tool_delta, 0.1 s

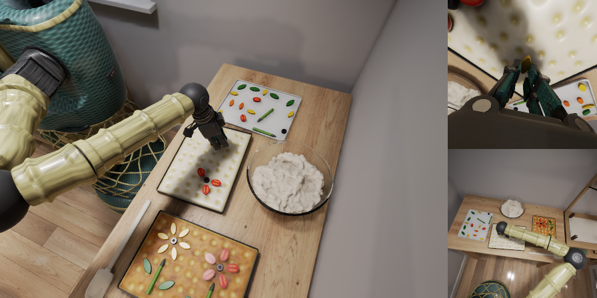R -42 737 529, 27 96 4, -18 0 98, 16. Camera 802, -3 83 56, 100 4 0

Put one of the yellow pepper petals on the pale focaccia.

R503499512500500500498
